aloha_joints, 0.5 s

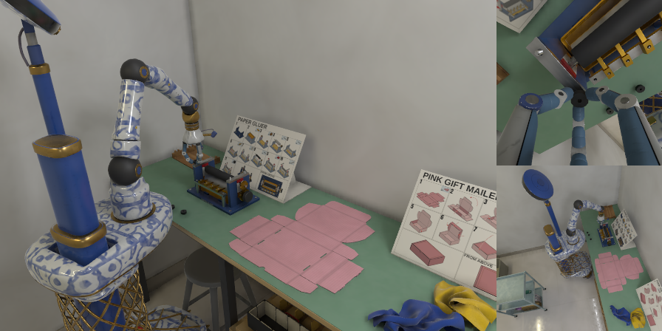R joints -18 22 -16 112 9 48 171, 476 35 153, -1 0 -100, -99 -12 0, 19, tips 0 -18 146, 15 10 146, -16 8 147. Torso joints 519. Base. Camera -823 -1084 915, 76 49 -43, 52 -85 -6
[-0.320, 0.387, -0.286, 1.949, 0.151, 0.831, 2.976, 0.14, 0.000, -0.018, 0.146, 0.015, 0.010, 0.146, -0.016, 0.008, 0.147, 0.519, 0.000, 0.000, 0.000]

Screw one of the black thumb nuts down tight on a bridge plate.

[-0.231, 0.378, -0.180, 1.945, 0.092, 0.833, 2.481, 0.19, 0.000, -0.022, 0.147, 0.018, 0.012, 0.146, -0.019, 0.010, 0.147, 0.519, 0.000, 0.000, 0.000]
